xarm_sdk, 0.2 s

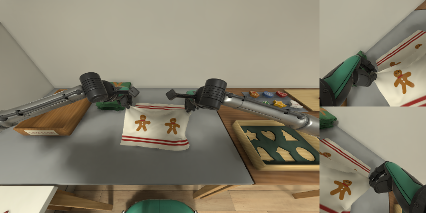R 485 -128 132, 10 -1 -100, 99 -9 10, 0, tips 15 45 122, 21 57 126, 4 54 124, -13 51 122, -28 52 109. L 510 149 131, 9 -2 -100, -99 9 -9, 0, tips 17 -44 123, 22 -58 126, 4 -55 124, -13 -51 122, -28 -54 110. Base. Head 0 36. Camera 150 0 482, 71 0 -70, 0 -100 0
right.set_servo_cartesian([484.8, -128.1, 132.3, 174.3, -0.2, 84.8])
right.set_gripper_position(0)
right.move_thumb(15.1, 45.0, 121.9)
right.move_index(20.6, 57.0, 125.6)
right.move_middle(4.4, 54.2, 124.1)
right.move_ring(-12.8, 50.7, 121.9)
right.move_little(-28.1, 52.3, 109.5)
left.set_servo_cartesian([510.4, 148.7, 131.2, -175.0, -0.5, -95.5])
left.set_gripper_position(0)
left.move_thumb(16.8, -43.8, 122.6)
left.move_index(21.6, -57.6, 125.6)
left.move_middle(4.2, -55.0, 124.1)
left.move_ring(-12.8, -51.4, 121.6)
left.move_little(-27.9, -53.6, 109.6)
base.move(0.0, 0.0, 0.0)
head.move(-0.1, 36.1)

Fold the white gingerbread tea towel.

right.set_servo_cartesian([484.1, -128.1, 162.0, 173.7, 0.0, 84.3])
right.move_thumb(18.0, 59.4, 115.7)
right.move_index(19.8, 43.7, 120.4)
right.move_middle(4.0, 50.8, 122.8)
right.move_ring(-12.8, 51.2, 121.9)
right.move_little(-28.0, 52.3, 109.5)
left.set_servo_cartesian([511.0, 148.7, 160.9, -174.0, -0.4, -95.5])
left.set_gripper_position(1)
left.move_thumb(18.0, -60.2, 115.3)
left.move_index(19.8, -45.3, 121.0)
left.move_middle(4.5, -51.5, 122.6)
left.move_ring(-12.8, -51.3, 121.7)
